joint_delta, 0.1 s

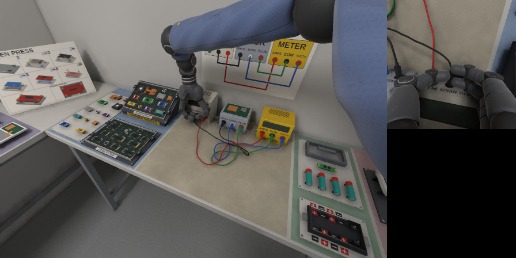R joints 114 -21 -114 69 -77 32 83, 704 339 39, 0 -15 -99, -7 99 -15, 1, tips 0 -15 159, 15 7 161, -15 11 161. Torso joints 564. Camera 126 40 529, 67 36 -65, 47 -88 0

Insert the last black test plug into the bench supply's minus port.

R498497492484501503487499t500522484i500482488m500482488
